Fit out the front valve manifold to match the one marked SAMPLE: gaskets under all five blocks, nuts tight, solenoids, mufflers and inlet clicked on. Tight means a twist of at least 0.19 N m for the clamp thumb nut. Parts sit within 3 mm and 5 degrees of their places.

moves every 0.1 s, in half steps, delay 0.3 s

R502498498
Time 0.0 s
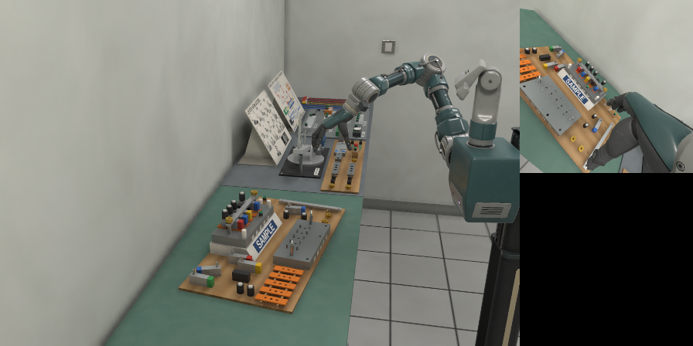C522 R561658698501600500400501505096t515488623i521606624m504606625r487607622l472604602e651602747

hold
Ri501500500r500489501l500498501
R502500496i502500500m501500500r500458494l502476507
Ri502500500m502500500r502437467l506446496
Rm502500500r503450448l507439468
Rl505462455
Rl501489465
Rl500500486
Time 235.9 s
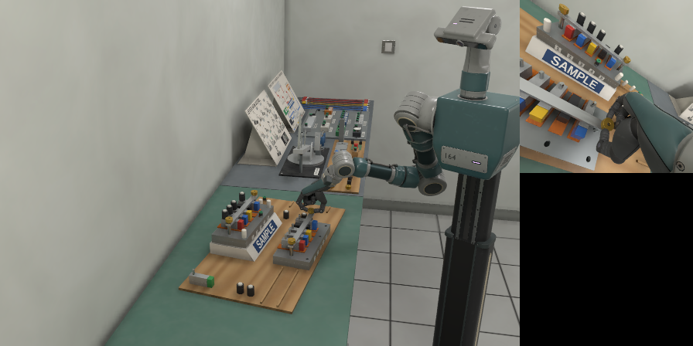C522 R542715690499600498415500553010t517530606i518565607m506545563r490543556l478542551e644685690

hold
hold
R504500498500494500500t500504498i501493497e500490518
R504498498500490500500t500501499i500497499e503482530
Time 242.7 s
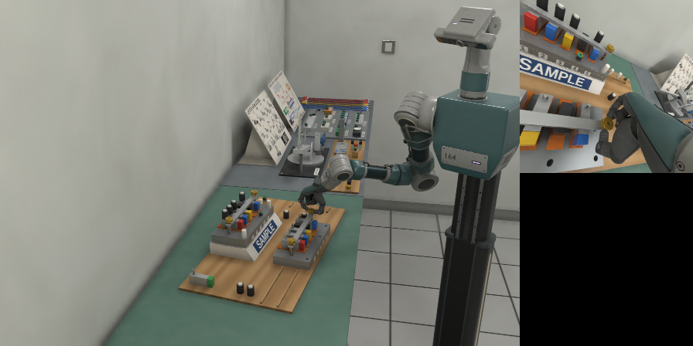C522 R543715690499600499423500564014t518527606i517567608m506545563r490543556l478542551e641681700

R498496500500418504500m500499505r500498504l501498502e470394577
R498498498498426502500m500499506r500499503l500499503e467432549
R496498498498426502500m500500506r500498507l501498506e469470525
R496498498500426502500m500500506l500499503e464488516
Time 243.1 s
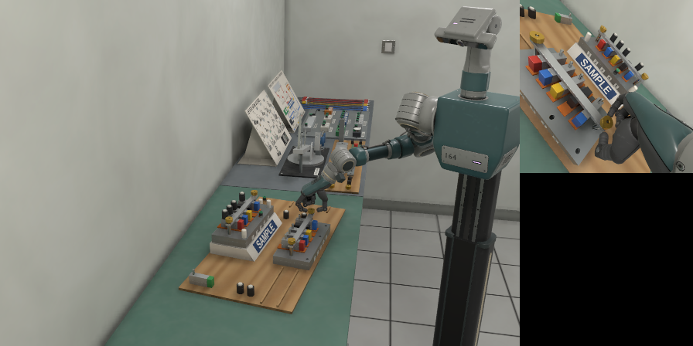C522 R543715690500600499400500495019t517524606i517570608m506545563r490543556l478542551e644657722

R496498498500424502500r500500503e459506508
R496500496500416502500m500499504r500500502l500500502e455542491
R497500494500406502500r500500502e442570476
R497498492500398502500m500500501e425578468
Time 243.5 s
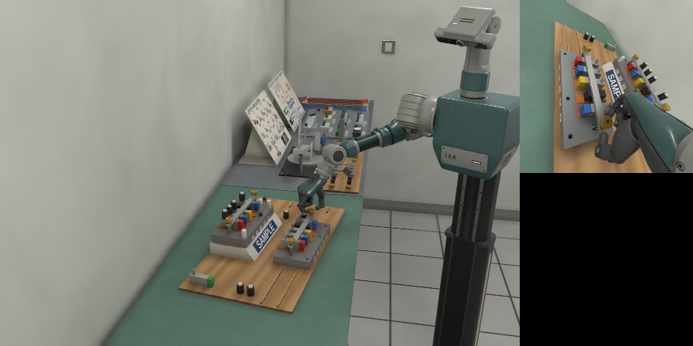C522 R542715690500600499414499449019t517524606i517570608m506544569r490541561l479540556e637648729

R497498492500392502500r500500502l500500501e405542484
R499498494502390500500l500500501e391496506
R500498496502390500500
R502500496502390500500
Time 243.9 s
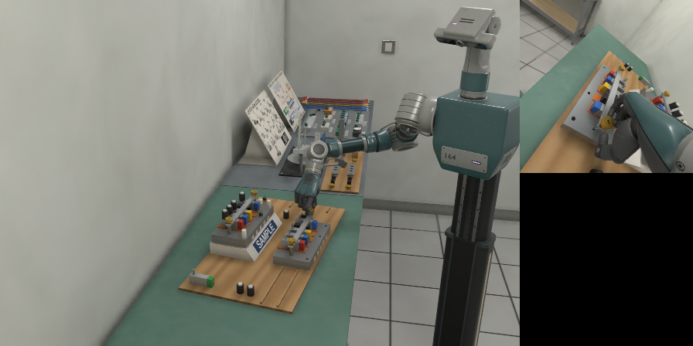C522 R542715690499600498472498404018t517524606i517570608m506543574r490541565l478540558e626660725

R502500496504390500500m500500501l501499501
R502498498504390500500e399446503
R502498498502390500500e405436502
R502498498502392500500
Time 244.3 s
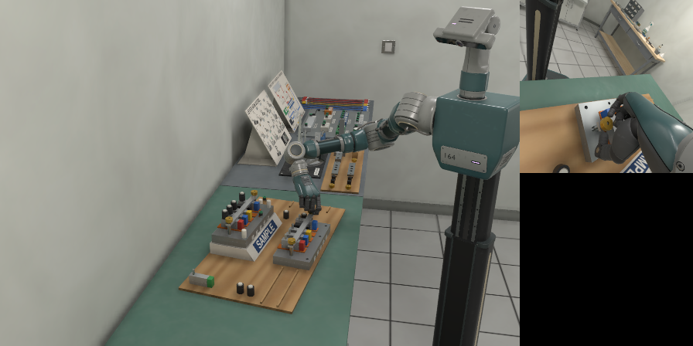C522 R541715689498600497551499414019t517524606i517570608m506544574r490541566l478540559e604657727

R502498500502394502500t500501500i500498499
R504498500502418500500t501505500i501495499
R504500498500452500500i501495500
R502500498500476500500t500504500i500495500
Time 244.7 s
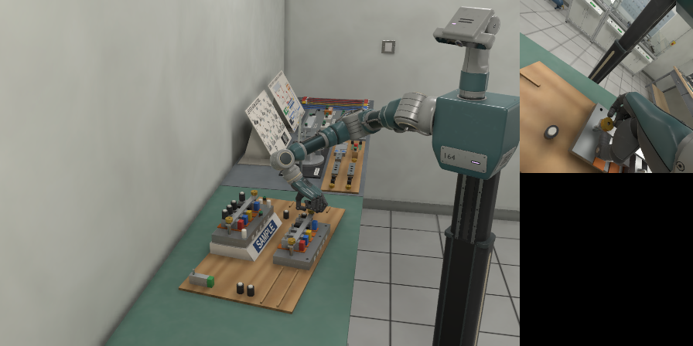C522 R541715689499600498598501479019t517524606i517570608m506544575r490541566l479539560e585645727

R502500500500486500500i499500500
R502500500500502500500t500501500i500501500
R500500498500522500500t500499500i501497499
R500500498500554500500t501507497i502489496m500500497r500500498l500501498
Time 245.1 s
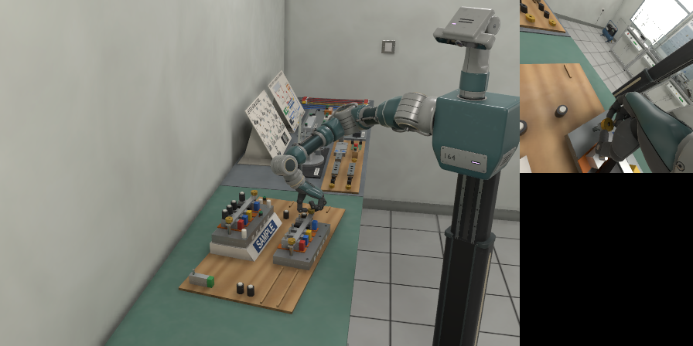C522 R542715689499600498598501522012t518528606i517566608m506543575r490541566l479539560e579640726

R500500498500586500500t501515493i503482491r500500497l500500497e542532507
R498500498500604500500m500500497l501500497
R498500498500610498500i503484492m500500497r500500497l501500497
R496500498498610500500t501512495i503485493m500500497r500500497
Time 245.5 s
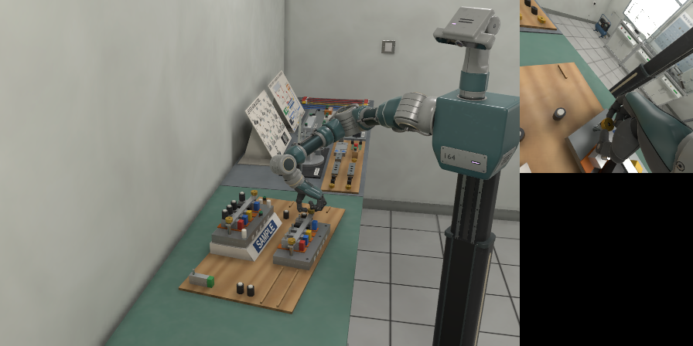C522 R542715689499600498599501512011t517528606i518566608m506544575r490541566l479539560e581643726

R496500498498610500500t501510496i503486494m500500497r500500497l500500498e586538503
R496500498500610500500t500508496i503487494m500500497r500500497l500500498e596554488
R498502500500608498500t499507497i501489495m500500497l500500498e602564473
R498502500500608500500t499505497i500490495m500500497r500501497l500501498
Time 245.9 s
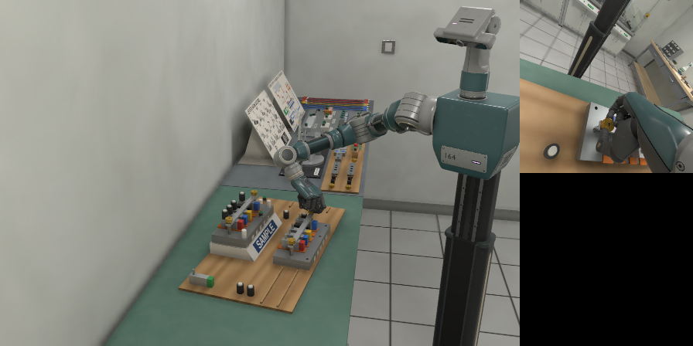C522 R542715689499600499574499432009t518530606i517565608m506544570r490540562l479539555e596652727

R498502500500608500500t499505498i500492496m500500497
R498502502500610500500t499504499r500501498l500501499
R498502502500610500500t499504498m500501498l500501499
R500502502500608500500t499509496i502488494m500501499r499501499e587540441
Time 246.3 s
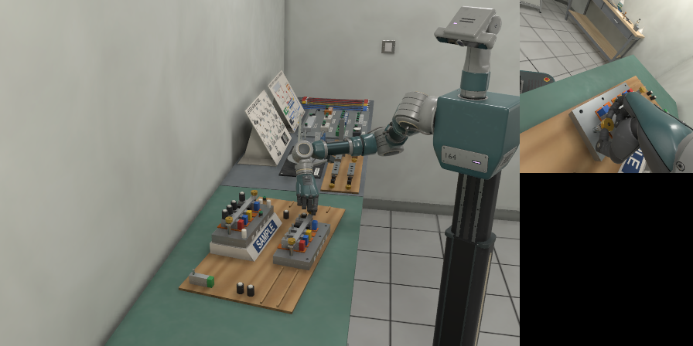C522 R542715689500600498502499400010t518530606i517565608m506544566r490541559l479540553e618663723

R500500502500608500500t500512495i503485493
R502500500500608498500r499501499l500501500e559560404
R502500498500608498500t500513494i503485492r500501499
R504502498500608498500t500512494e521556402
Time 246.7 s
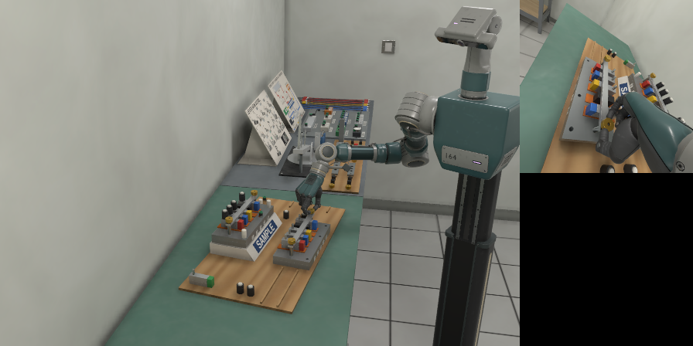C522 R542715689500600498436498423010t518530606i518565608m506544563r490542557l478541552e638670713

R504502496500608498500i502486493e502534442
R506502497500608496500e479524472
R506500497500606496500e455524489
R504500496502588498500e447518504
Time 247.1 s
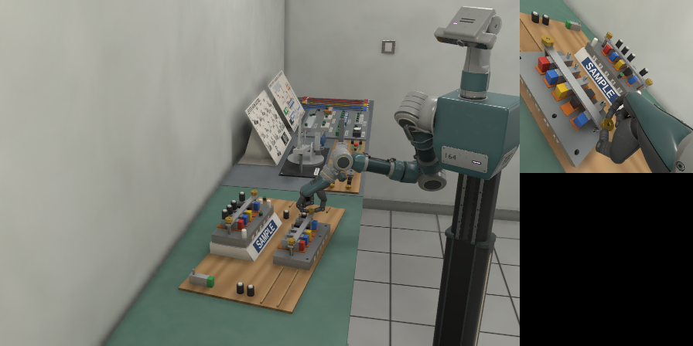C522 R542715690499600498400499494010t518530606i518564608m506545563r490543556l478542551e648683692

R504500496502564498500e450510515
R506500497500546498500e456504517
R506500497498536498500e462504514
R506500497498524498500t501511495l500500499e470500513
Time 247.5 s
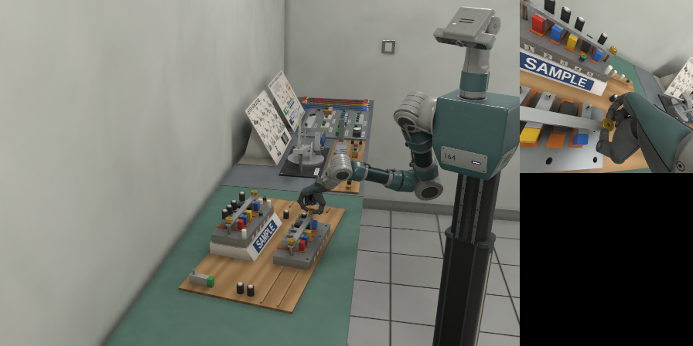C522 R542715690499600498430500571010t517530606i519564608m506545563r490543556l478542551e641688688

R506500497500514498500e480498514
R506500499
hold
R506500499498500498500
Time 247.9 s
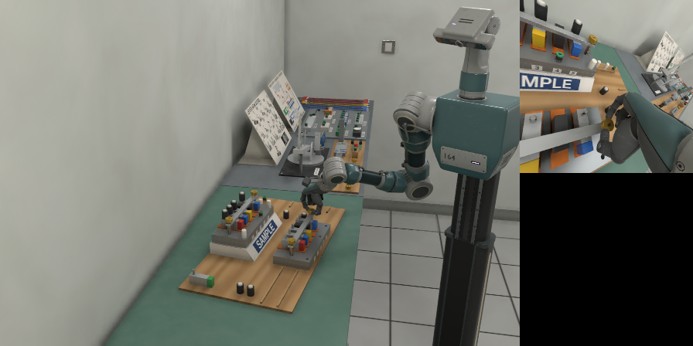C522 R542715690498600498451500587010t517530606i519565608m506545563r490543556l478542551e633689691

hold
Rt502509496i501488494
R506500497500496498500t501504498i500495498e501492512
R506500497500492498500t500499500i500501500e501484524
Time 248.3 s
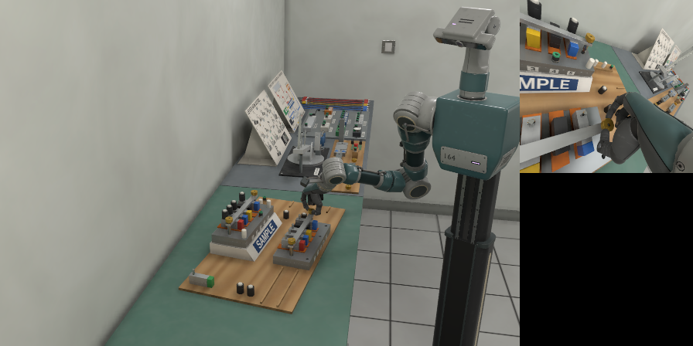C522 R542715690498600499455500589010t516530606i519565608m506545563r490543556l478542550e632689692

R506502499498488500500e505480533
R506500499498482500500t499498500i500501500e509474543
R504500500500456500500t499497500i500502500e520446573
R502502500500426500500t500495500i500504500m500500501
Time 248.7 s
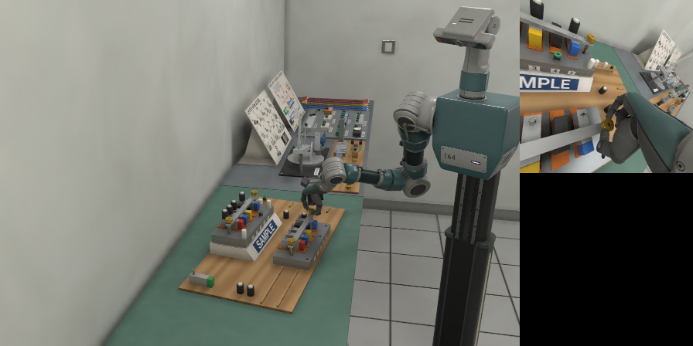C522 R542715689499600499453500588011t517530606i518565608m506545563r490543556l478542550e632687694

R502502500500410500500i499504499m500499505r500499502l500499501
R500498500498406502500i499502499m500498507r500498506l501498505e543410569
R500498498498406502500m500499507r500499505l501497505e535426548
R498498500500410504500m500500506r500499503l501499506e522440537
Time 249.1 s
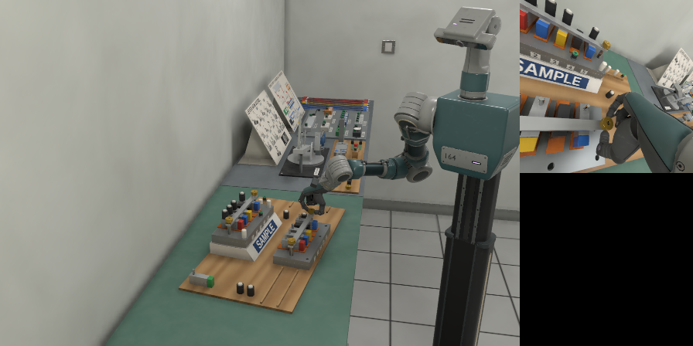C522 R543716690500600499428500569016t516526606i519568608m506545563r490543556l478542550e637676708

R498498500500432504500i499500500r500498503e507456529
R498496500500462504500r500498503l500501503e498474518
R498498498500484502500r500499503l500500502
Rm500500501
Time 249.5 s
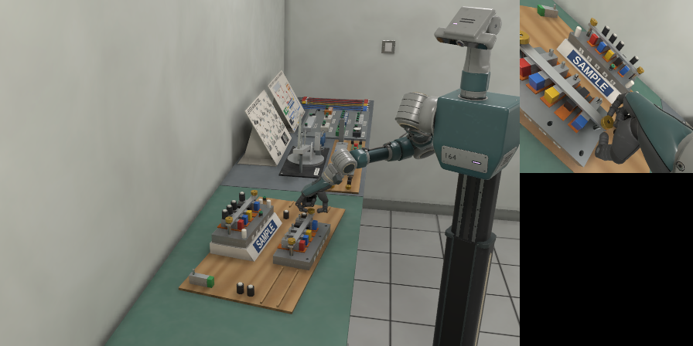C522 R543716690500600499400500508018t516524606i518570607m506543572r490541561l478539556e644660719

Rr500501501
Rt500502500i500499500r500501501
Rt501505500i501495500r500501501
hold
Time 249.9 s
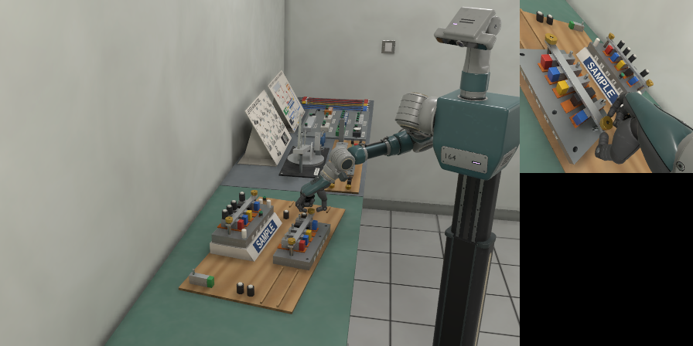C522 R542716690499600499401499490018t516524606i517570607m506543574r490539565l478539559e644657722

Ri501495500
R500498496500498500500i499501500
Rt500501500
R502500498500500500500t500502500i500501500
Rt500503500
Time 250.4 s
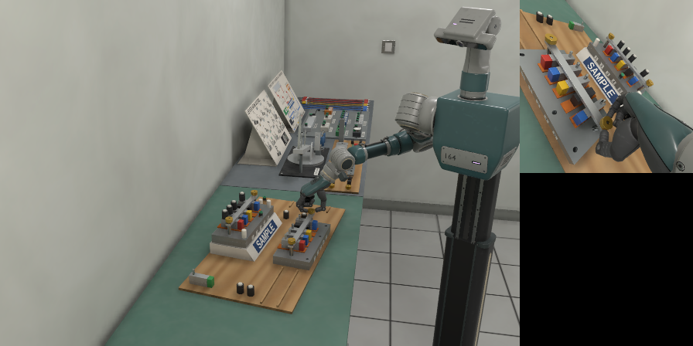C522 R542716690499600499400499490012t517528606i518567608m506543574r490540566l478539559e644657722

Rt500503500
Rt500503500
Rt500500499i500497499
Rt501509495i502487494m500500498r500500498l501500498
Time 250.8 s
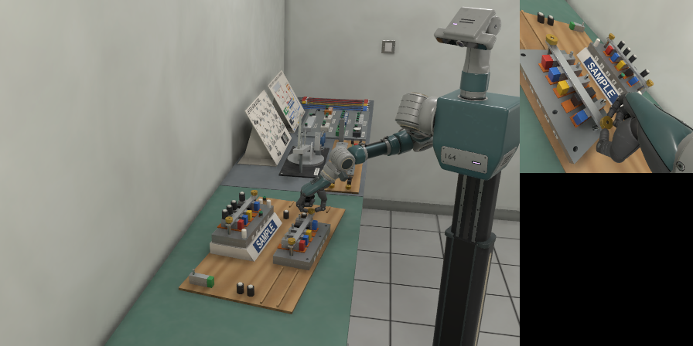C522 R542716690499600498401499490011t517530606i517568608m506543574r490540566l478539559e644656722

Rt502518490i504480489m500500497r500500497
Rt503522488i505478487m500500497r500500497l501500497
Rm500500497r500500497
R501500494500506500500t502523487i503477487m500500497r500500497l501500498e506526481
R500500496500516500500m500500497r500500497l500500498e512542465
R500500496500522500500i505477486m500500497r500500497l500500498
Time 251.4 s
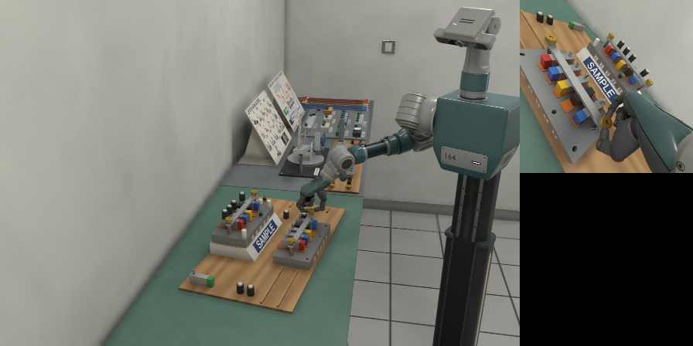C522 R542716690499600498401499490008t518532606i519566607m506543572r490540563l479539557e644656722

R500500498500522500500
R500500498500522500500t506523486m500500497r500501497l500501498
R500500498500522500500
R500500498500524500500m500500497l500501498
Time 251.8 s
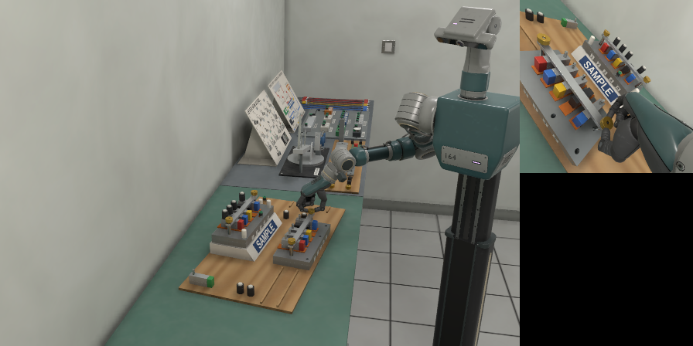C522 R542715690499600498400499499008t515532606i517566608m506543568r490540560l479539554e646663717

R500500498500524498500
R500500498500522498500m500501498r499501499l500501499
R500500498500522500500
R502500498502524500500
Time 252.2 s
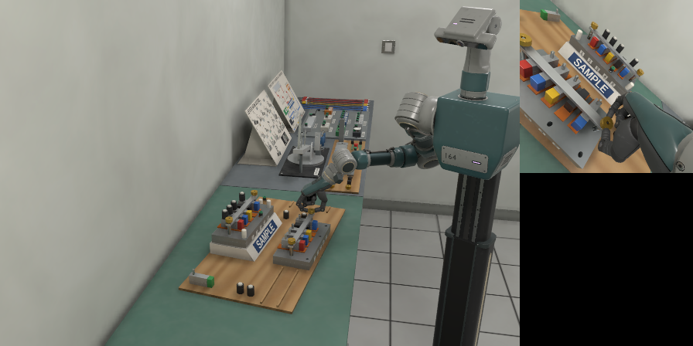C522 R542715690499600498401499516008t515532606i518566608m506543565r490541557l479541552e647669710

R502500498502524500500m500501500r500502499
R500502498500522500500
R502500498500522500500e489514489
R502500498500516498500
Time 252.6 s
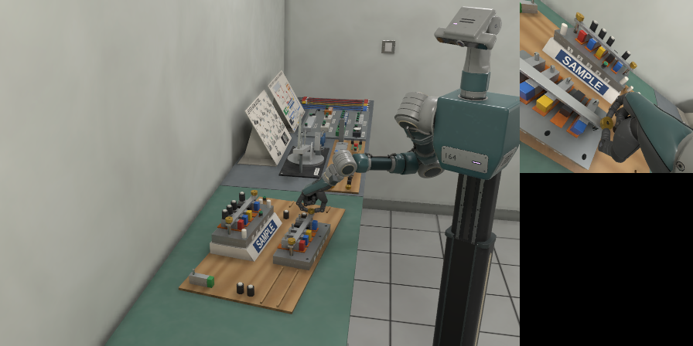C522 R543715690499600498405500532008t515532606i518566608m506544563r490542556l478541551e647675704

hold
hold
Rt507520488i503480489
Rt503509496i501491496
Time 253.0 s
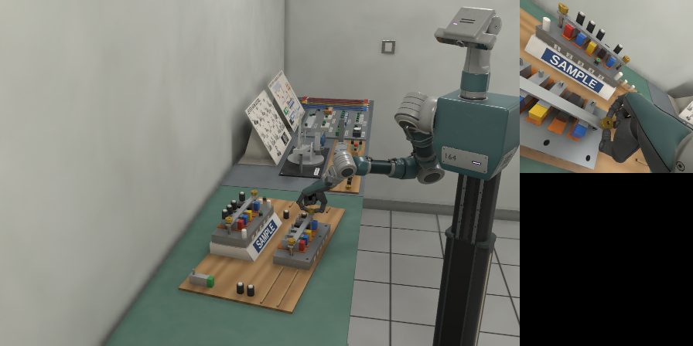C522 R543715690499600498411500545009t514532606i518566608m506545563r490543556l478542551e646678701

Rt499500500i499500500
R501502494500502500500t497499500i497501500
Rt499498500i499502500
R500500498t500497501i499502500
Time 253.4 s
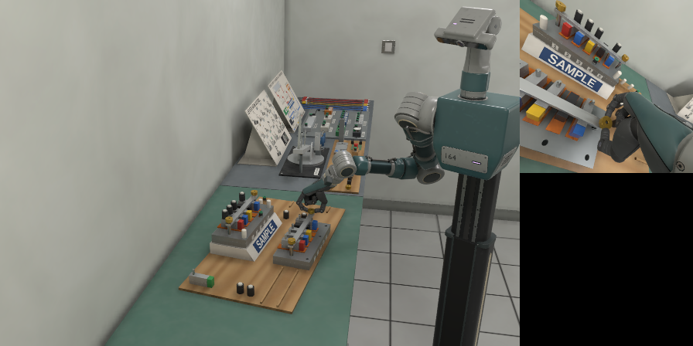C522 R543715690499600498411500546009t515532607i520566608m506545563r490543556l478542551e646678701

Rt500495500i499504500
hold
Rt500496500i499501500m500499504r500499502l500499502
Rt502497500m500498507r500498506l500499503
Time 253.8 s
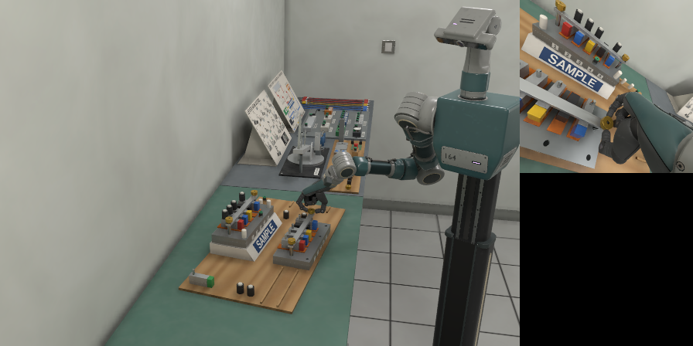C522 R543716690499600498411500546012t514530607i518569608m506545563r490543556l478542551e645679701

Rm500498508r500499504l501497504
Rt502499499i500500499m500500506r500497504l501499505
Rm500501504r500498504
Rl500501503
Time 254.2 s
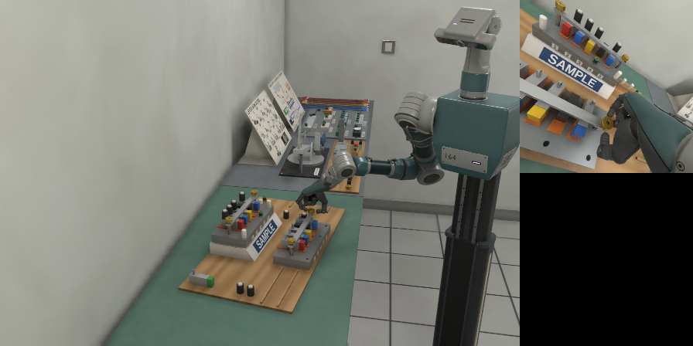C522 R543716690499600498411500546018t514525607i517571608m506544567r490542558l478541553e645679701

Rt501499500m500500502l500500502
Rr500500502
R500488498
R500472498r500501501
R500462498r500501501e490490519
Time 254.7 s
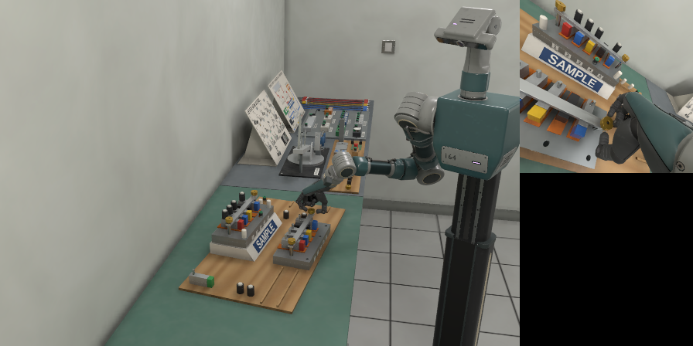C522 R543716690499600498411500546019t516524606i517571607m506544574r490539564l478540558e645679701

R500458498
R500462498
R500470498
R500484498
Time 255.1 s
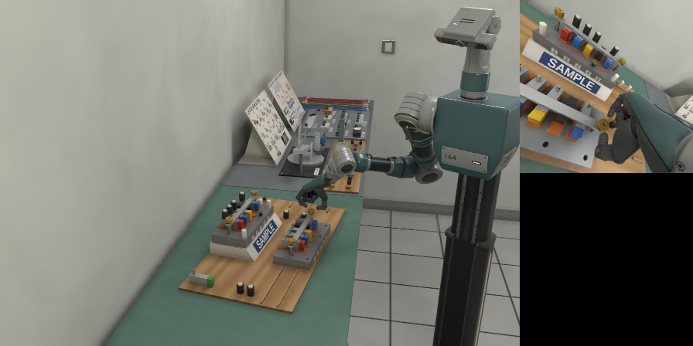C522 R543711690499600498411500546019t517523606i517571607m506544574r490540566l478539559e644678703

hold
hold
hold
hold
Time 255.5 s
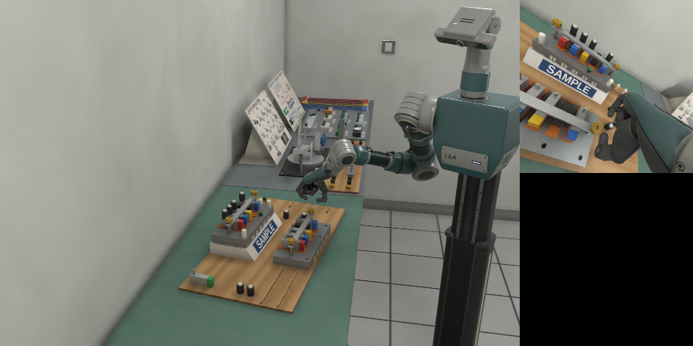C522 R543704690499600498411500546019t517523606i517571607m506544574r490540566l478539559e642677705

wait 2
Rt500500501i500500502
Rt501496507i500506509m499500508
Rt502485515i501518516m499506527
Rt501473516i503528514m499532545
Rt498471509i506526507m501554540
Rt497480502i503512501m503548522
Ri503504500m500530504
Rt499497499i502501500m500516500
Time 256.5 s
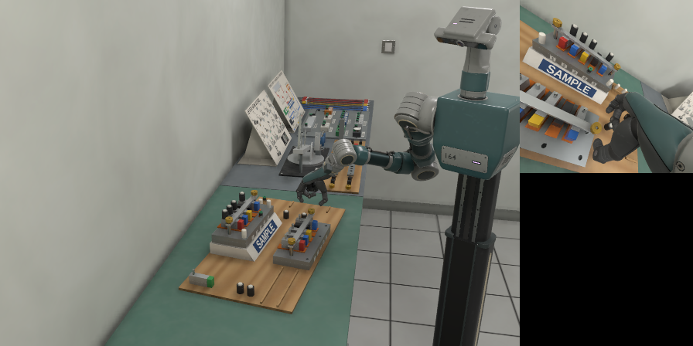C522 R543704690499600498411500546048t519508621i519593624m505549603r490540566l478539559e642677705

hold
R500494498t499504501i500496501m500492500
R500478498t500510502i500491501m500489500
R498470502t500515501i500488500m500489499
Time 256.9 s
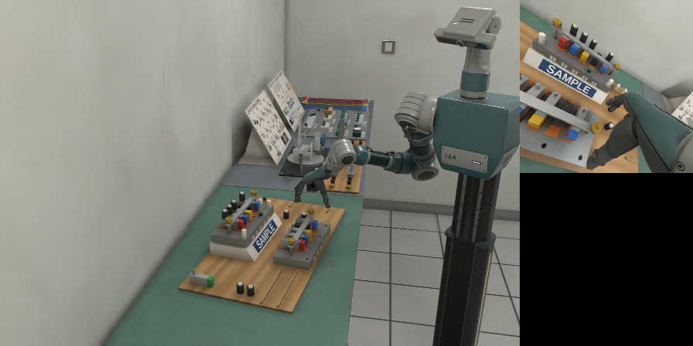C522 R543704690499600498411500546096t516488623i523605624m507601625r490540566l478539559e642677705

R497480512500504500500t500513501i500489500m500490500
R493496525500506500500t500510500i500489500m500488500
R490518541502508500500t500511500i500487500m500488500
R486540553502510498500t500510500i500488500m500488500
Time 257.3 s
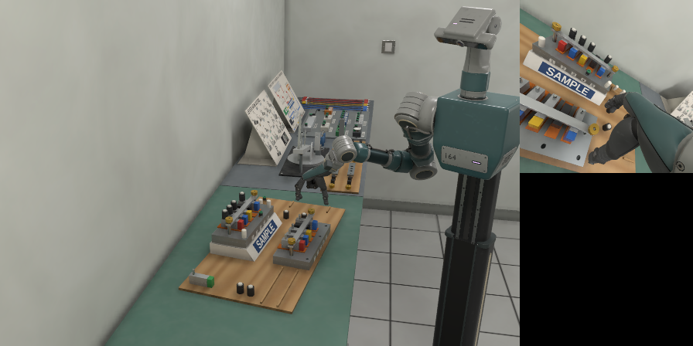C522 R543701690499600498411500546082t515498625i524596626m507594625r490540566l478539559e641677706

R486556559502514498500t500509500i500488500m500488500
R486562555502514500500t500509500i500495500m500495500e501504494
R492562541502510500500t500509500i500495500m500495500
R495556524t500505499i500495499m500495499
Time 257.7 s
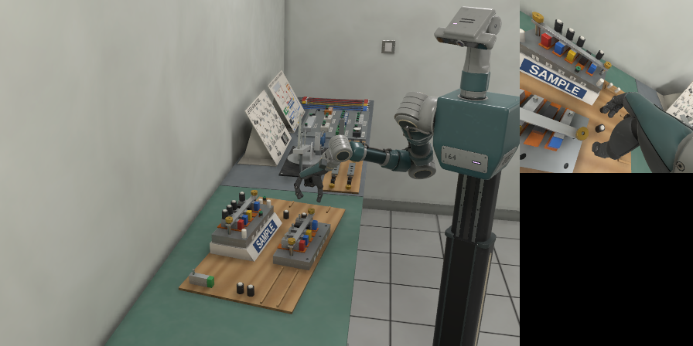C522 R541703697499600499414500550057t515510625i524582625m507581625r490540566l478539559e641676706

R499546508t500500499i500499500m500499500
R500532500t500504499i500498500m500498500
Rt501517496i499493499m499493498r500500498l501500499
R500504496t500501500i500499500m500501500r499500500l501500500
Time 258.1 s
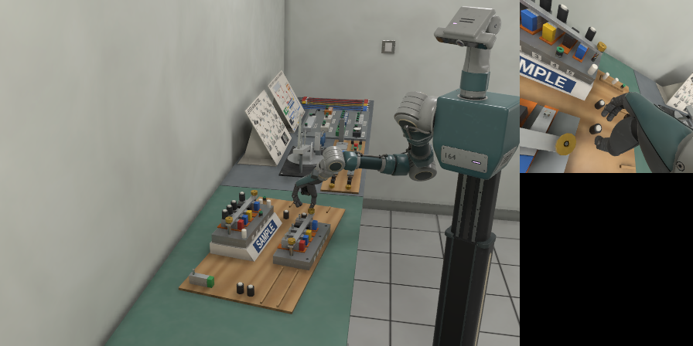C522 R538717709500600499418501558035t515522625i524572625m506571625r490540566l478539559e641678704

Rr500500501
Rm500505501r500500501l500500501
hold
hold
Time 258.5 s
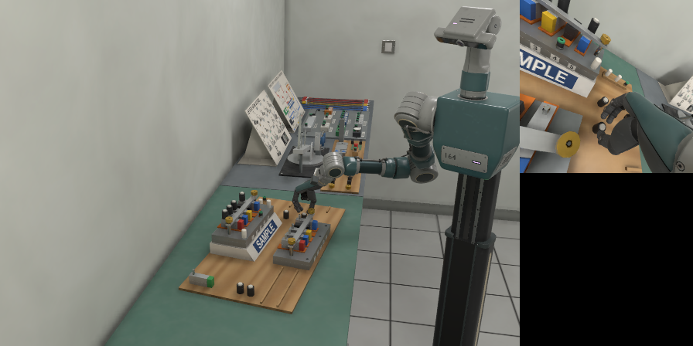C522 R538722709500600500418500558021t516531622i523567625m506566624r490540565l479539559e641679703

hold
hold
R500512504502502500500
R499524508
R500526504
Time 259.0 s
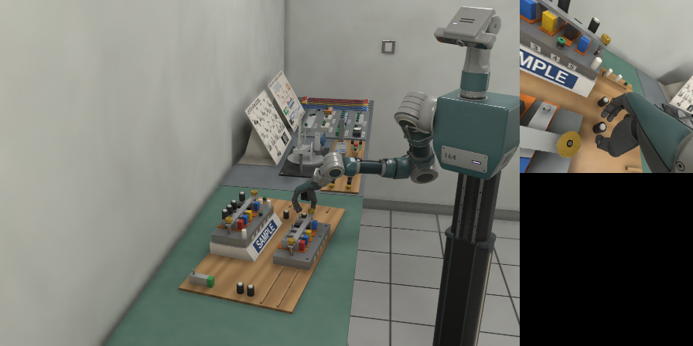C522 R538722709500600500418500558033t515523624i523571625m506571625r490540566l479539560e641679703

R502522500
R500512496
hold
R500500498
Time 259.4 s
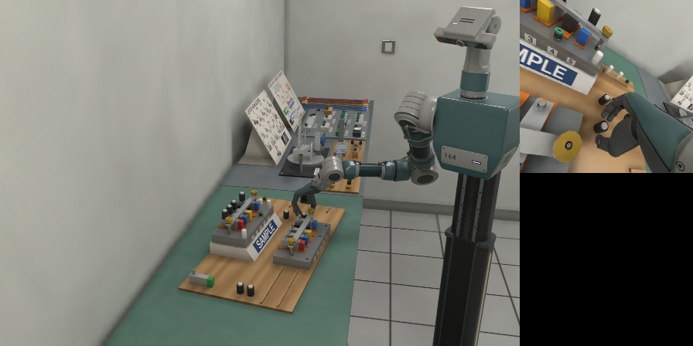C522 R538726710500600500419500558033t515523624i523571625m506571625r490540566l479539560e641680702

Rt500502500i500498500m500498500
Rt500508500i500492500m500492500
Rt500509500i500495500m500493500
Rt500503500i500495500
Rt500503500i500496500m500496500
